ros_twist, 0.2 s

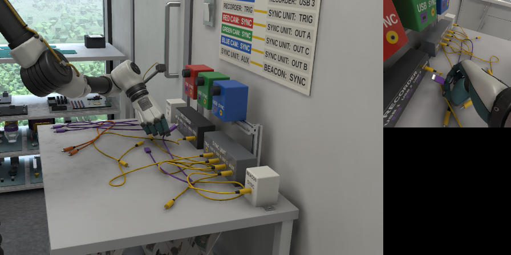R 315 -600 36, 28 -36 -89, -87 -49 -7, 0, tips 17 38 106, 20 53 108, 7 45 63, -10 43 56, -22 42 51. Base. Camera -954 -890 494, 94 16 -31, 18 -98 3

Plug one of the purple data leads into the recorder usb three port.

twist: {linear: {x: 0.064, y: -0.040, z: -0.089}, angular: {x: -0.02, y: -0.05, z: -0.15}}
gripper: {position: 0.000}
thumb: {thumb_x: 0.000, thumb_y: 0.000, thumb_z: 0.000}
index: {index_x: 0.000, index_y: 0.000, index_z: 0.000}
middle: {middle_x: 0.000, middle_y: 0.000, middle_z: 0.000}
ring: {ring_x: 0.000, ring_y: 0.000, ring_z: 0.000}
little: {little_x: 0.000, little_y: 0.000, little_z: 0.000}
cmd_vel: {linear: {x: 0.000, y: 0.000}, angular: {z: 0.00}}
